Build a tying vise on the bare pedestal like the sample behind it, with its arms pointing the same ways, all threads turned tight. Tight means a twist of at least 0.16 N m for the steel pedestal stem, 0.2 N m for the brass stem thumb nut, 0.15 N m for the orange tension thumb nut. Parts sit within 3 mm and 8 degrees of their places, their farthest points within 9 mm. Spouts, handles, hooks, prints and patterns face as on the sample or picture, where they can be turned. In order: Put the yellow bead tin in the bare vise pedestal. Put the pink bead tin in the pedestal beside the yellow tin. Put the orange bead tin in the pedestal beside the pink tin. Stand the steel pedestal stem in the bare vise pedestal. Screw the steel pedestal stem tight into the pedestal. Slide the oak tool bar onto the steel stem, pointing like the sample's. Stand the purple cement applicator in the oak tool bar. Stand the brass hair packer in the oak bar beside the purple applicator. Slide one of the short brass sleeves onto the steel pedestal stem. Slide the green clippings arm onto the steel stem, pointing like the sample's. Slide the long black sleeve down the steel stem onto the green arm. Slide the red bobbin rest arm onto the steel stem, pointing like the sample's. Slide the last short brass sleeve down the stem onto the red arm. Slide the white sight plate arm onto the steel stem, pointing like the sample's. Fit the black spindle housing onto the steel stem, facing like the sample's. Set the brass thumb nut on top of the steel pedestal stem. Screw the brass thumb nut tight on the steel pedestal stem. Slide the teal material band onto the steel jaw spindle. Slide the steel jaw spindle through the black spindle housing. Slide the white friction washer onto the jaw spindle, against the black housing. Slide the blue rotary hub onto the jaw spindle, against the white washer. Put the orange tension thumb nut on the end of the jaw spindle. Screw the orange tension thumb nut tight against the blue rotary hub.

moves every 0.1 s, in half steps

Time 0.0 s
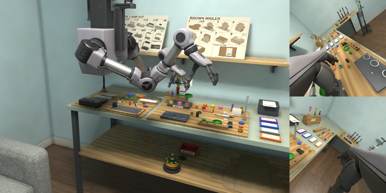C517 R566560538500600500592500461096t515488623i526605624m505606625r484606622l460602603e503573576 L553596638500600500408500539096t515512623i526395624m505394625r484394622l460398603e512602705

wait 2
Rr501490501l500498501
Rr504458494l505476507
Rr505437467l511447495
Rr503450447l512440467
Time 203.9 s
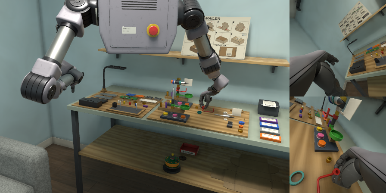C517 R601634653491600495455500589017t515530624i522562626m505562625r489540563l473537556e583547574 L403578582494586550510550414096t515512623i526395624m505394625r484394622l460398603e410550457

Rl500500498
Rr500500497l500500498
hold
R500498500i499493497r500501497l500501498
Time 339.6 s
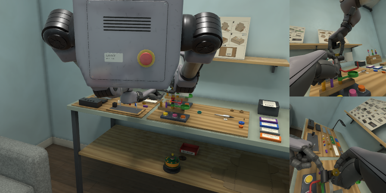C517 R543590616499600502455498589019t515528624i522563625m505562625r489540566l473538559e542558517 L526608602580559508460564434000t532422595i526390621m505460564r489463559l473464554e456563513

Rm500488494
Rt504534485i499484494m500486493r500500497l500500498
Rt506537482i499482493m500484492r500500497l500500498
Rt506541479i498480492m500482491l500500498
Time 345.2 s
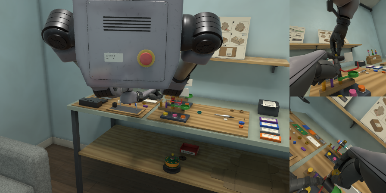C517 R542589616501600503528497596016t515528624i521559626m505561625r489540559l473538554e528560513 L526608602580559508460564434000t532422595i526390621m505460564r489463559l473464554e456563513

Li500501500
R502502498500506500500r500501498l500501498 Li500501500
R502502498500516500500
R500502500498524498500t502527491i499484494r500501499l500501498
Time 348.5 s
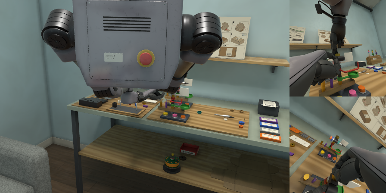C517 R542589618501600503554497584000t525547619i521553625m505557625r488543556l472540551e525557515 L527608602581558508461564434000t532422595i526390621m505460564r489463559l473464554e457563513

Rt495519490i498481492m500482491 L511500494
Rt495520490
hold
Rt495521489i498481491m500482490 Li500499499
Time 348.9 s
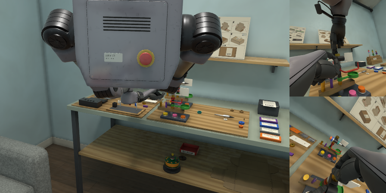C517 R542589618501600503554497584000t525546620i521553625m505556626r488543556l472540551e525557515 L527608602581558509461564434000t532422595i526390622m505460564r489463559l473464554e457564512

Ri498480491m500481490
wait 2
Rt495522489
Li500499500
Rt495522488i498480491 Li500500501
Rt496523488i498479491m500480490
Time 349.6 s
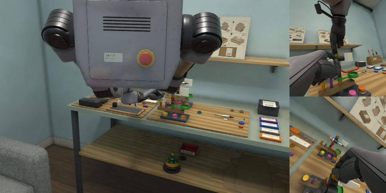C517 R542589618501600503554497584000t525546621i521553626m505556626r488543556l472540551e525557515 L527608602581558509461564434000t532422595i526390621m505460564r489463559l473464554e457564512

Rm500480489 L509502495i500499500
Ri498478490 L505502497
R503506490t496524487m500480489 L502502498i500498499
Ri498478490m500480489 L500500498
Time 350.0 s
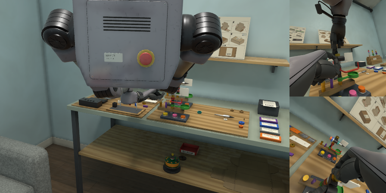C517 R542589618501600503554497584000t525546621i521553626m505555626r488543556l472540551e525557515 L527608602581558508461564434000t532422595i526390622m505460564r489463559l473464554e457563513

L498500500
hold
L500502498
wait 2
Li500500499
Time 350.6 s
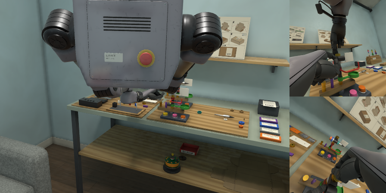C517 R542589618501600503554497584000t525546621i521553626m505555626r488543556l472540551e525557515 L526608602581559508460564434000t532422595i527389621m505460564r489463559l473464554e456563513

hold
Ri498478490 L501502494
Rm500481489 L501504492i500501501
Li500500501
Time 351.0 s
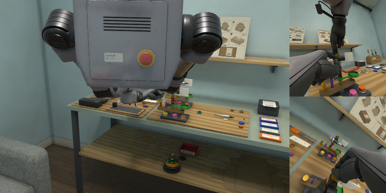C517 R542589618501600503555497584000t525546621i521552626m505553626r488543556l472540551e525557515 L526608602581559508460564434000t532422595i527389620m505460564r489463559l473464554e456564513

Li500501501
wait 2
Rt495521489i498481492m500485491r500500501l500500501
Rt493505497i500495498m500497496r500498504l500499504 L503502496
Rt491486502i501511499m500511499r500498508l500499506
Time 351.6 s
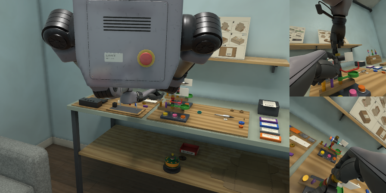C517 R542589618501600503555497584000t525545621i521553626m505553625r488542557l472539552e525557515 L526608602581558508460564434000t532422595i527389621m505460564r489463559l473464554e456564512

Rt492479503i501512499m500516500r500500507l500500506
Rt491474504i501514499m500516501r500499506l500499505
Rt489472504m500508501
Rt488472504m500502500 Li500501500
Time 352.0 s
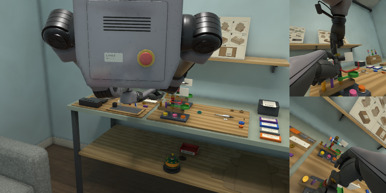C517 R542588618501600504555496584020t522534622i522568625m505570625r489540565l473538559e525556515 L526608602581558508460564434000t532422595i526390621m505460564r489463559l473464554e456564512

Rt486475502m500499500
Rt496496500
Rt501506500
Rt504511500 Li500501501
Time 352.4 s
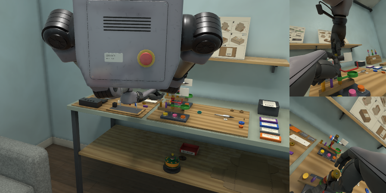C517 R542590617501600502555497584038t511516624i522569625m505569625r489540566l473538559e525557515 L526608601581559508460564434000t532422595i526390621m505460564r489463559l473464554e456564512

Rt504508500
Rt503506500
hold
Rt500501500
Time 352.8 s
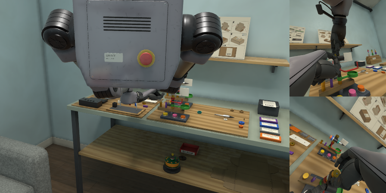C517 R542590617502600502555497584030t515524625i522569625m505569625r489540566l473538559e525557515 L526608601581558508460564434000t532422595i526390621m505460564r489463559l473464554e456564512

R500494500 L494496499
R500484500 L484488498
R500470500 L466474497501504504500
R500456500 L448458497502508512500
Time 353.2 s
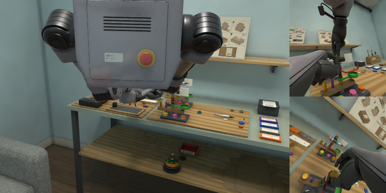C517 R542587616502600503555497584030t515524625i522569625m505569625r489540566l473538559e524556515 L523606601580559507459564435000t532422595i526391622m505460564r489463559l473464554e456567509

R500450500 L434440498503512519500i500499499
R500454500 L426430497506514525500
R500468500 L422424497506518529500
L422424497506520529500
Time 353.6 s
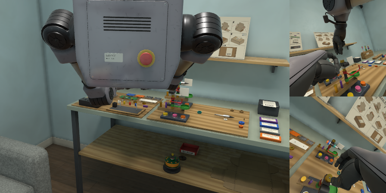C517 R542577616501600503555497584030t515524625i522569625m505569625r489540566l473538559e524554517 L508593600569572502443558442000t532422595i526390621m505460564r489463559l473464554e452570506

L419420498506520529500
L421422499506520529500
R500500500 L430432498506518529500
L444442498506516525500
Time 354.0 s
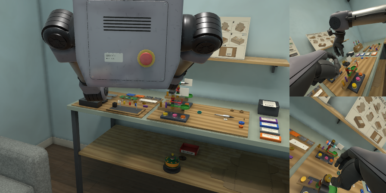C517 R542577616501600503555497584030t515524625i522569625m505569625r489540566l473538559e524554517 L491577599553585498425546453000t532422595i526390621m505460564r489463559l473464554e446567513

L466464499504512517500
L484482500501508508500
hold
hold
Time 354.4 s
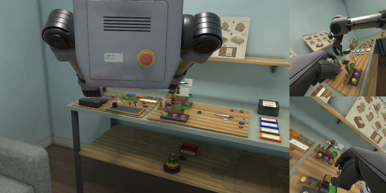C517 R542577616502600502555497584030t515524625i522569625m505569625r489540566l473538559e524554517 L486573599546589497419540458000t532422595i526390621m505460564r489463559l473464554e444564516

hold
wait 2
L501498504
hold
hold
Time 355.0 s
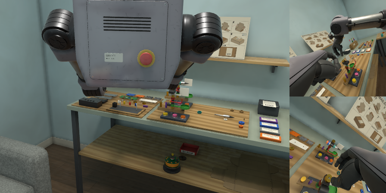C517 R542577616502600502555497584030t515524625i522569625m505569625r489540566l473538559e524554517 L486572599546589497419540458000t532422595i526390621m505460564r489463559l473464554e444564517

hold
hold
Lt500505506i500501501m500501503
Lt498524522i500502502m500501520r500500501
Lt490561532i500504503m500477551r500499504l500500502
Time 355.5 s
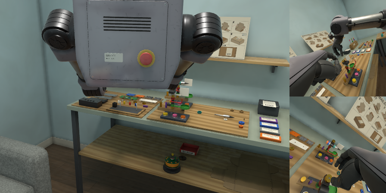C517 R542577616502600502555497584030t515524625i522569625m505569625r489540566l473538559e524554517 L486572599546589497419540458000t532429603i526390622m505462570r489463559l473464554e444564517

Lt487573523m500446555r500498506l500499503
Lt486558508i500503502m500436537r500498506l500499504
Lt491536496m500455510r500498504l500499503
Lt495518496m500479500
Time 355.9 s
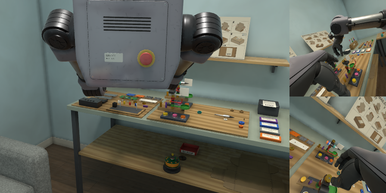C517 R542577616502600502555497584030t515524625i522569625m505569625r489540566l473538559e524554517 L486572599546589497419540458091t517503626i526395625m505401626r489460566l473463558e444564517

Lm500493499
hold
B502501497
B508502489
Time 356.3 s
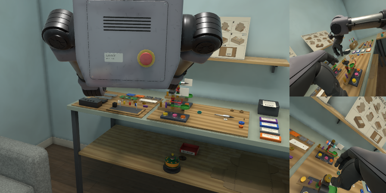C517 R543577616502600502555497584030t515524625i522569625m505569625r489540566l473538559e524554517 L486573599546589496419540458096t515512623i526396625m505394625r489460566l473463559e444564517

B517505477
R501498504 B526508464
B534510452
B541511442
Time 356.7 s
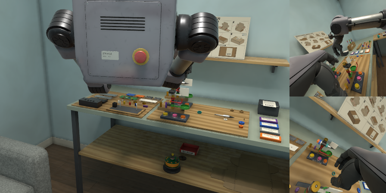C517 R557577620502600502563497578030t515524625i522569625m505569625r489540566l473538559e529554524 L499573609545589492415540466096t515512623i526396625m505394625r489460566l473463559e449564531

B547512433
B551513427
B553514424
R500500500498500500500 B556514420
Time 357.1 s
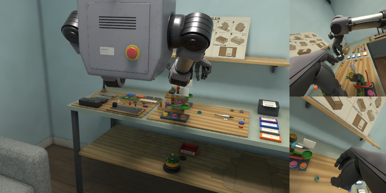C517 R588577624502600502577497563030t515524625i522569625m505569625r489540566l473538559e541554535 L529573624543589483410540485096t515512623i526396625m505394625r489460566l473463559e464564558

B556514421
B556514421
B551513428
B546512434
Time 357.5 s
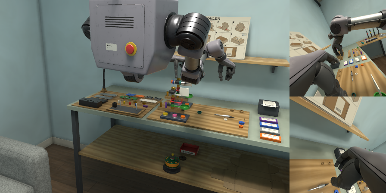C517 R623577620502600501590497544030t515524625i522569625m505569625r489540566l473538559e556553544 L565572634538589474409540506096t515512623i526396625m505394625r489460566l473463559e487563584

B541511441
B534509452
B526508462
R498502498 B518505474
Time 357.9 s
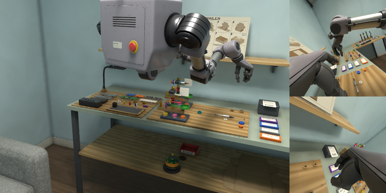C517 R645577613502600501595497531030t515524625i522569625m505569625r489540566l473538559e568553548 L590572635533589468410540519096t515512623i526396625m505394625r489460566l473463559e505563598

B508503487
hold
hold
hold
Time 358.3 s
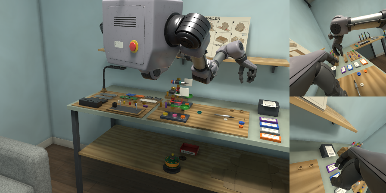C517 R647577611502600500596498528030t515524625i522569625m505569625r489540566l473538559e569553548 L593573635533589468411540521096t515512623i526396625m505394625r489460566l473463559e508564599

hold
hold
hold
L498520498505504505500t500493501i500502500m500502500
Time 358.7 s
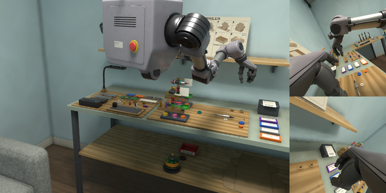C517 R647577612502600500596498528030t515524625i522569625m505569625r489540566l473538559e569553548 L593572635533589468411540521096t515512623i526396625m505394625r489460566l473463559e508564599

L497542495511508508500t500490501i499506500m500506500
L495564493515512510500t500488501i499508500m500509500
L493578493516512512500t499489500i499508499m500510500
L495582493516512512500t499489500i499508499m500511500
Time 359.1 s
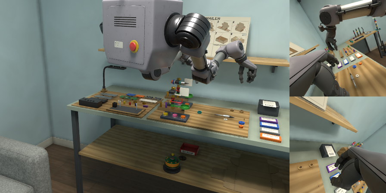C517 R647577612503600500596497528030t515524625i522569625m505569625r489540566l473538559e569553548 L592585634524594474410532531079t515499624i525406625m505403625r489460566l473463559e509564597

L495584491516512512500t500489500i499509500m500511500
L495586493518512513500t500489500i499510500m500511500
L493586493518512513500t500489500i499511500m500511500
L495586493516512512500t500496500i499511500m500511500
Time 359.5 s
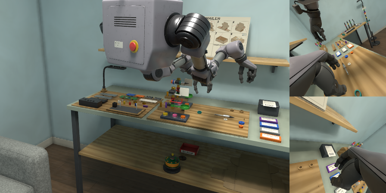C517 R647577612503600500596497528030t515524625i522569625m505569625r489540566l473538559e569553548 L590603633514598484411519542053t515485624i524418625m505417625r489460566l473463559e511564594

L495584493516512512500t500498500i500505500m500505500
L495584493516512512500t500498500i500504500m500505500
L495580491516512512500t500497500m500503500
L497566493515510510500t500496500i500503500r500500499
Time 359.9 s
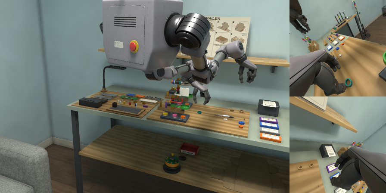C517 R647577612503600500596497528030t515524625i522569625m505569625r489540566l473538559e569553548 L589621632504600494414506551042t515482624i523425625m505425625r489460566l473463559e514562593

L498548498513508508500t501484497i499509499m500509498r500500497l500499498
L500524500t500498500i500501500m500501500r500501500l500500501
Lt500503500i500498500r500500501l500500501
hold
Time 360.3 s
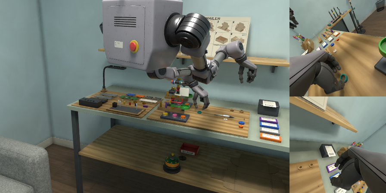C517 R647577612503600500596497528030t515524625i522569625m505569625r489540566l473538559e569553548 L589627632500600500416500554033t515476624i523428625m505428625r489460565l473463559e515561592

L500500500
hold
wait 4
L498500500
hold
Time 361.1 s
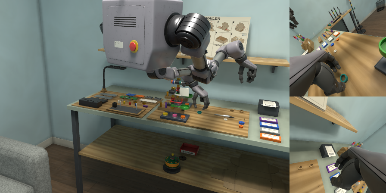C517 R647577612503600500596497528030t515524625i522569625m505569625r489540566l473538559e569553548 L589627632500600500416500554039t515480624i523426625m505427625r489460566l473462560e515561592

hold
hold
L500512498
L500522498
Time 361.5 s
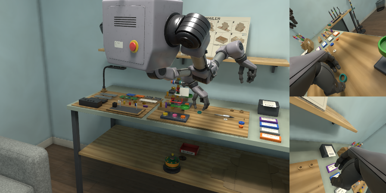C517 R647577612503600500596497528030t515524625i522569625m505569625r489540566l473538559e569553548 L588629631500600500416500554039t515480624i523426625m505427625r489460566l473462560e515561592

L500524498
L500520500
L500520500
L500518500
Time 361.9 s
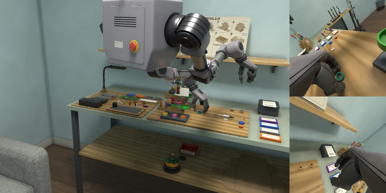C517 R647577612503600500596497528030t515524625i522569625m505569625r489540566l473538559e569553548 L588633631500600500416500554039t515480624i523426625m505427625r489460566l473462560e516560594

L500510500
L500504500
hold
hold
Lt500499500i500501500m500502500
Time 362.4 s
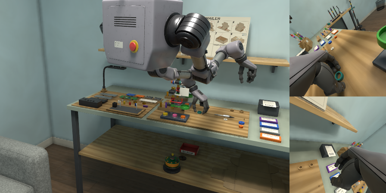C517 R647577612503600500596497528030t515524625i522569625m505569625r489540566l473538559e569553548 L588634631500600500416500554039t515480624i523426625m505427625r489460566l473462560e516559595

Lt500496500i500504500m500505500
hold
Lt500496500i500504500m500505500
Lt500497500i500504500m500505500
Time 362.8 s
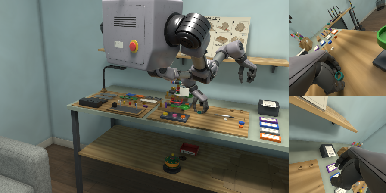C517 R647577612503600500596497528030t515524625i522569625m505569625r489540566l473538559e569553548 L588634631500600500416500554029t515476624i522431625m505432625r489460566l473462560e516559595

Lt500497500i500504500m500505500
Lt500496500i500504500m500505500
Li500504500m500505500
Lt500496500i500504500m500505500
